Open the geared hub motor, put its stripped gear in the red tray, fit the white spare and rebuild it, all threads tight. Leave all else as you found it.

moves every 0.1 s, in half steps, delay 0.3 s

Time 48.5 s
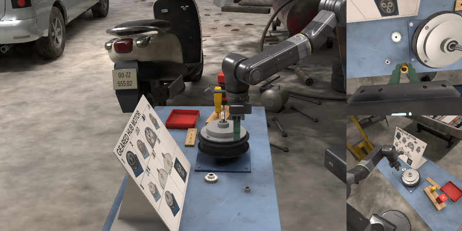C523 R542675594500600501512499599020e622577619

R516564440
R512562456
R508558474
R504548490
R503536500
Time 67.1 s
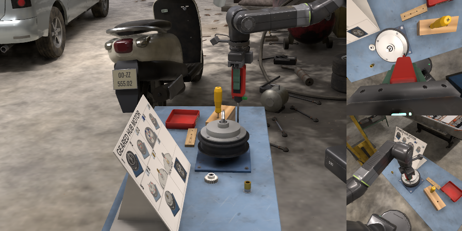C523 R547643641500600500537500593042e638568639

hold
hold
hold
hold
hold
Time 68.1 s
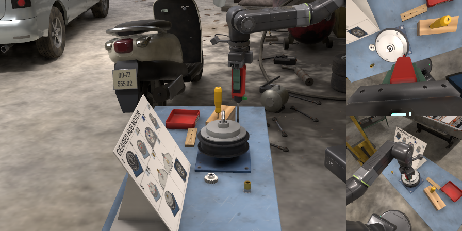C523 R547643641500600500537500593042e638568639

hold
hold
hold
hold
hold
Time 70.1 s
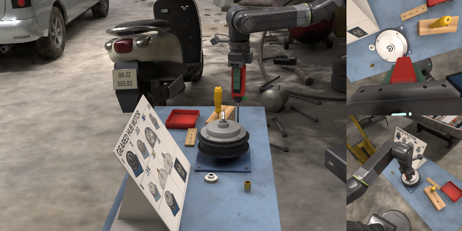C523 R547643641500600500537500593042e638568639

hold
hold
hold
hold
hold
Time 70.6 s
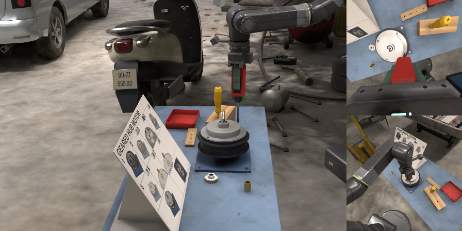C523 R547643641500600500537500593042e638568639

hold
hold
hold
hold
hold
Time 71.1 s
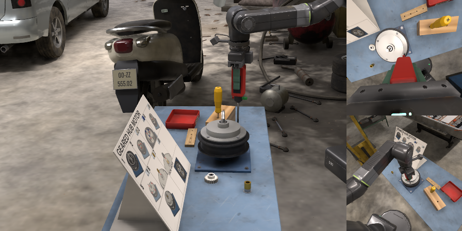C523 R547643641500600500537500593042e638568639

hold
hold
hold
hold
hold
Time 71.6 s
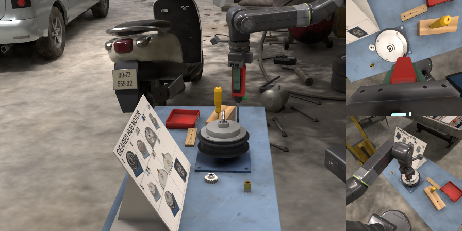C523 R547643641500600500537500593042e638568639

hold
hold
hold
hold
hold
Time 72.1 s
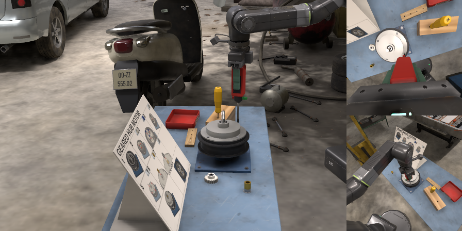C523 R547643641500600500537500593042e638568639

hold
hold
hold
hold
hold
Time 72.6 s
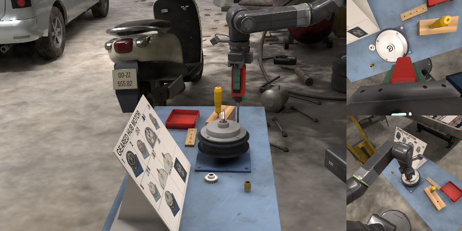C523 R547643641500600500537500593042e638568639

hold
hold
hold
hold
hold
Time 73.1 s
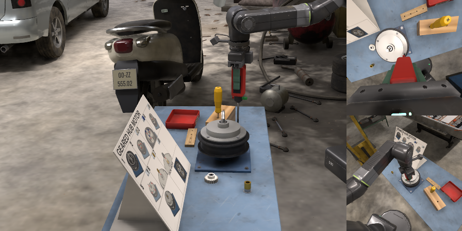C523 R547643641499600500537500593042e638568639

hold
hold
hold
hold
hold
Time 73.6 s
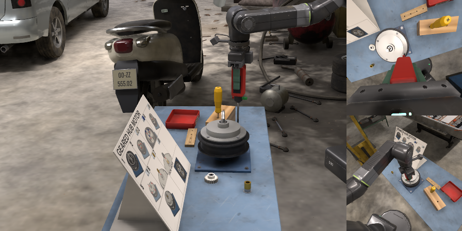C523 R547643641499600500537500593042e638568639

hold
hold
hold
hold
hold
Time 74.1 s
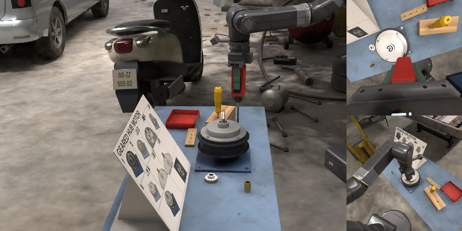C523 R547643641499600500537500593042e638568639

R500500500
R500484500
R503466500
R503454497
R501468487
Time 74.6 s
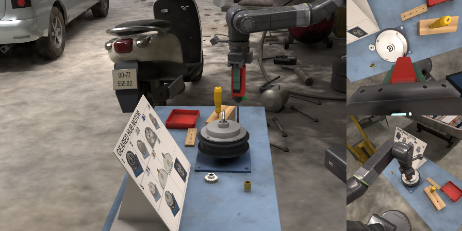C523 R547643641500600500537500593042e638568639

R498488470
R496496446
R494498425
R491500417
R493504421
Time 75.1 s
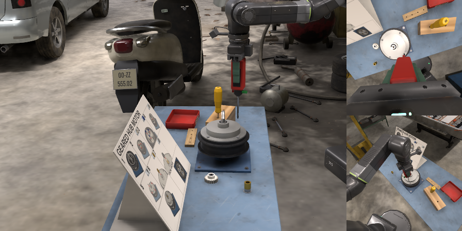C523 R546636636500600500537500593042e638568639

R495514442
R498520465
R500518486
R503514497
R503510503
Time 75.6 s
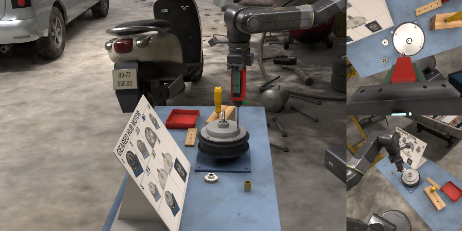C523 R544639616500600500537500593042e635569632

R503508503
R501510501
R501512501
hold
hold
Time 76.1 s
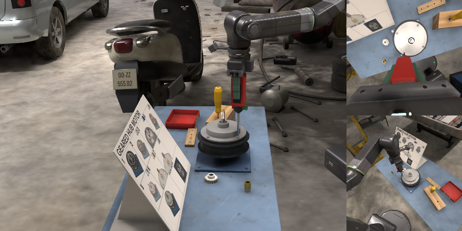C523 R544643616500600500537500593042e634570632

hold
R503502500
hold
hold
R503504500
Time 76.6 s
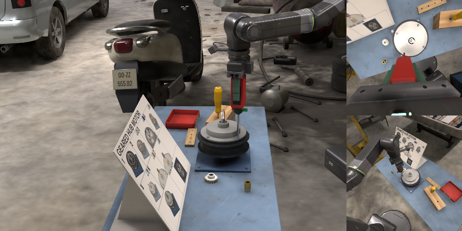C523 R544644616500600500537500593042e634570632

R501508501
R501512501
R500514500
hold
hold
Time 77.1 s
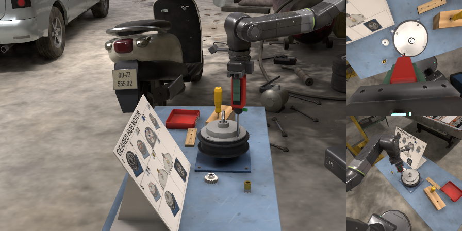C523 R544644616500600500537500593042e634570632

hold
hold
hold
hold
hold
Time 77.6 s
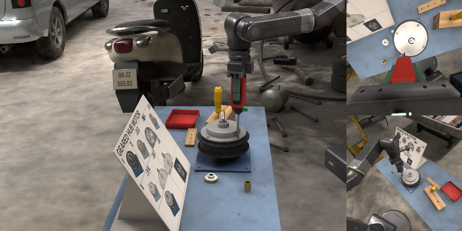C523 R544644616500600500537500593042e634570632

hold
R500516500
hold
R500516500
hold
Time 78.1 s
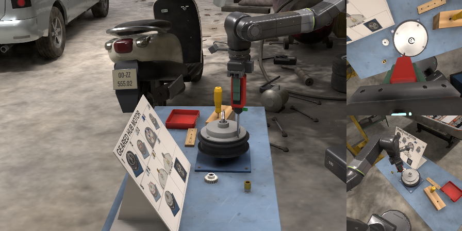C523 R544643616500600500537500593042e634570632

hold
R500516500
hold
hold
hold
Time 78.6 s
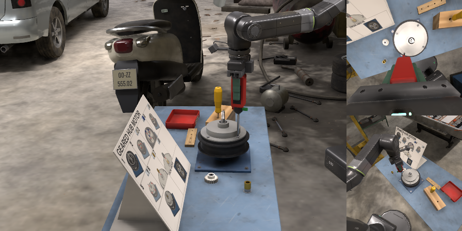C523 R544643616500600500537500593042e634570632

hold
hold
hold
hold
hold
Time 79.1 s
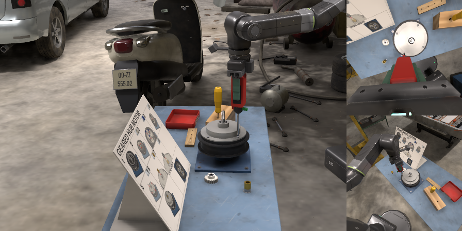C523 R544643616500600500537500593042e634570632

hold
hold
hold
R500502500
R500486500
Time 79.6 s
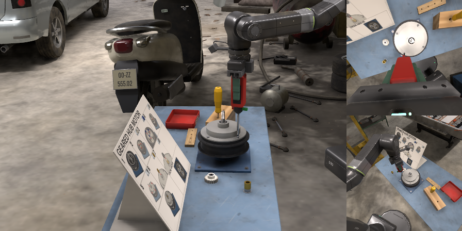C523 R544643616500600500537500593042e634570632

R501466501
R501452501
R490468502
R473488505
R448496508
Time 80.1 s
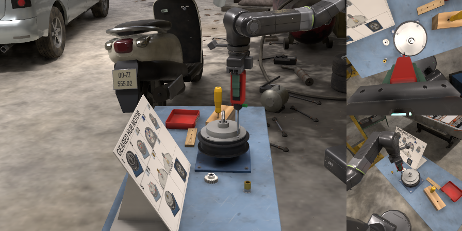C523 R544639616500600500537500593042e634570632

R427496510
R420500511
R425506511
R445514508
R468520505
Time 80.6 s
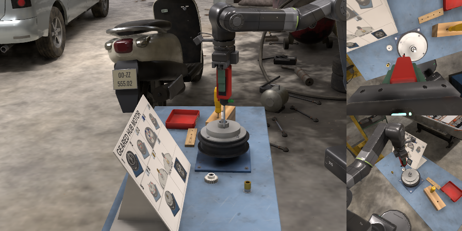C523 R528636618501600500537500593042e619576629

R487518502
R499512501
R503510500
R503508500
R503510500
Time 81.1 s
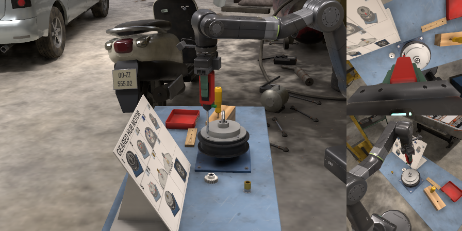C523 R519641619500600500537500593042e611581628

R503510500
R503506500
hold
hold
hold
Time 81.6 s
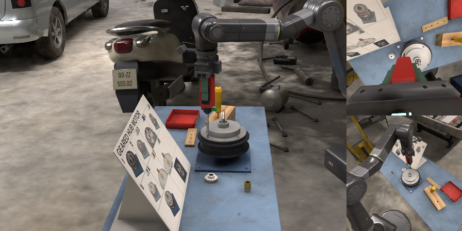C523 R519643619500600500537500593042e611581628

hold
hold
hold
hold
hold
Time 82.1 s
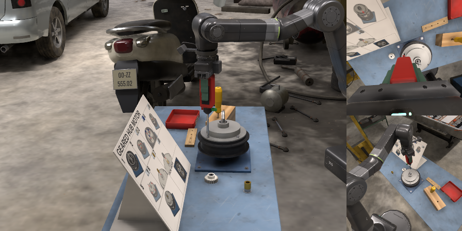C523 R519643619500600500537500593042e611581628

hold
hold
hold
hold
hold
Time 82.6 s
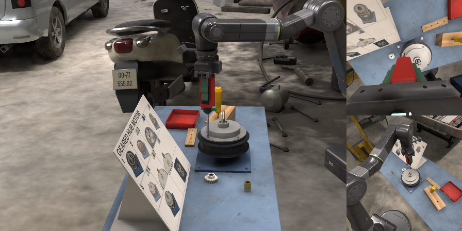C523 R519643619500600500537500593042e611581628

hold
hold
R503508500
R501512501
R500516500
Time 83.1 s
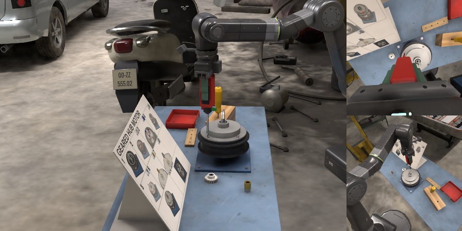C523 R519643619500600500537500593042e611581628

R500518500
hold
hold
hold
hold
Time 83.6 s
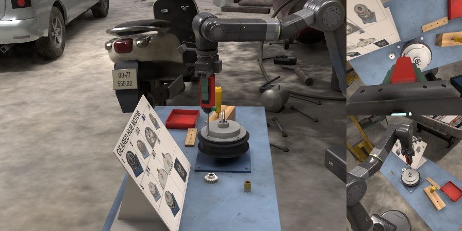C523 R519643619500600500537500593042e611581628

hold
hold
hold
R500520500
hold
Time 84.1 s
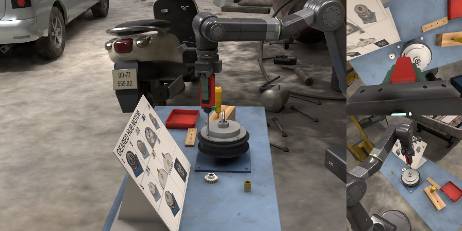C523 R519643619499600500537500593042e611581628

R500520500
hold
hold
R500518500
hold
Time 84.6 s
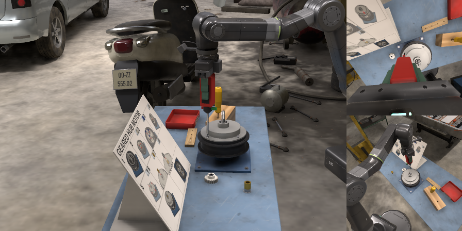C523 R519643619499600500537501593042e611581628

hold
hold
hold
hold
hold
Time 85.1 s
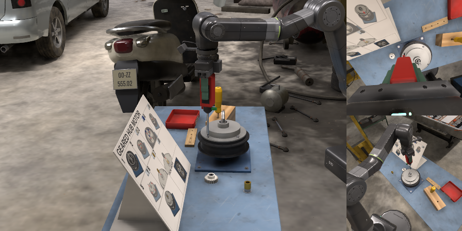C523 R519643619500600500537500593042e611581628

hold
hold
hold
hold
hold
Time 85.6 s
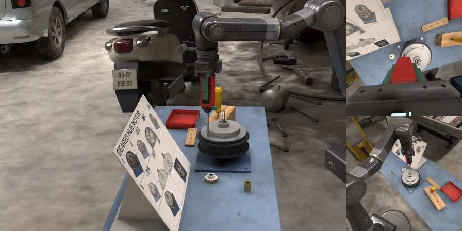C523 R519643619500600500537500593042e611581628

hold
R500502500
R500486500
R501468501
R506454503
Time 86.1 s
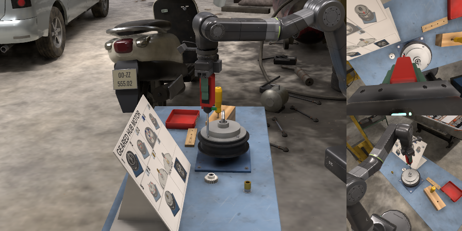C523 R519643619500600500537500593042e611581628

R506466514
R505486530
R508496555
R513496576
R514498583
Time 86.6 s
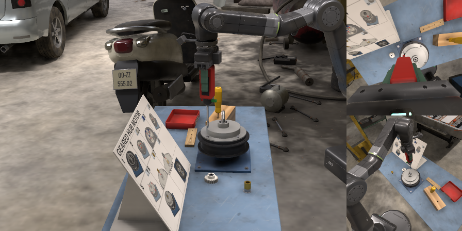C523 R519636621500600500537500593042e611581629

R513504579
R510514556
R506520534
R505520515
R504514504
